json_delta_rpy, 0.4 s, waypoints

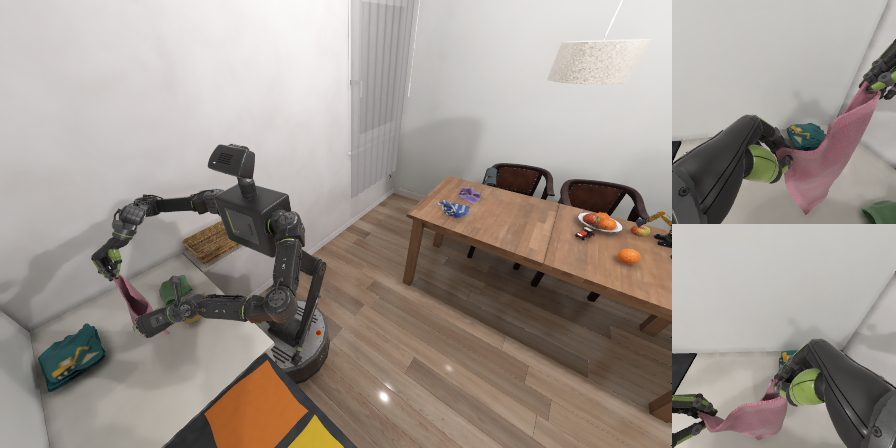R 509 -214 1136, 31 40 -86, 83 -56 4, 0, tips 16 41 124, 21 53 126, 3 49 126, -12 47 121, -28 49 109. L 524 -68 1011, -5 -78 -62, -95 23 -21, 0, tips 17 -44 122, 22 -58 125, 4 -56 124, -12 -53 122, -28 -55 110. Base. Camera 636 794 1774, -69 -43 -58, -50 86 -4

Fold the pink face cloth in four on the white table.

{"right": {"position": {"x": -3.8, "y": 0.5, "z": -10.2}, "rotation": {"roll": 2.0, "pitch": 5.5, "yaw": -11.5}, "thumb": {"thumb_x": 1.6, "thumb_y": 21.3, "thumb_z": -9.0}, "index": {"index_x": -1.3, "index_y": -13.1, "index_z": -5.3}, "middle": {"middle_x": 1.4, "middle_y": -7.2, "middle_z": -4.2}, "ring": {"ring_x": 0.1, "ring_y": -0.4, "ring_z": -0.3}, "little": {"little_x": 0.5, "little_y": 0.8, "little_z": 0.0}}, "left": {"position": {"x": -0.7, "y": 13.9, "z": 9.7}, "rotation": {"roll": 7.5, "pitch": -4.6, "yaw": 1.1}, "thumb": {"thumb_x": 0.4, "thumb_y": -14.4, "thumb_z": -6.3}, "index": {"index_x": -1.0, "index_y": 11.3, "index_z": -4.0}, "middle": {"middle_x": 0.2, "middle_y": 2.9, "middle_z": -1.4}, "ring": {"ring_x": 0.0, "ring_y": 0.1, "ring_z": 0.0}, "little": {"little_x": 0.1, "little_y": 0.0, "little_z": 0.0}}, "base": {"forward": -0.8, "left": 0.1, "turn_left": 0.0}}
